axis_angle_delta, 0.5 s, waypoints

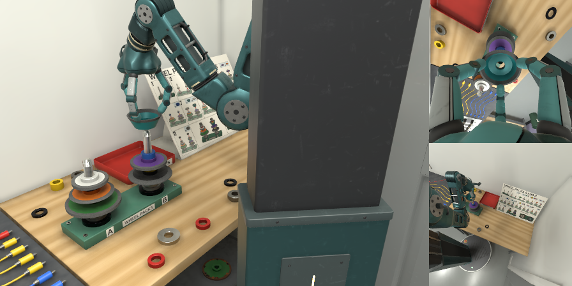R 221 310 253, 0 0 -100, -72 -70 0, 64, tips 0 -39 152, 36 21 153, -36 21 152. Base. Camera -628 198 541, 91 -6 -41, -7 -100 -1

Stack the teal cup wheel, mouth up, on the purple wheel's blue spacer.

position: 0.0 -0.1 -3.9; gripper: 4.9; thumb: 0.0 1.0 -0.2; index: -1.7 -1.0 -0.5; middle: 1.6 -0.9 -0.4
base: 0.0 0.0 0.0
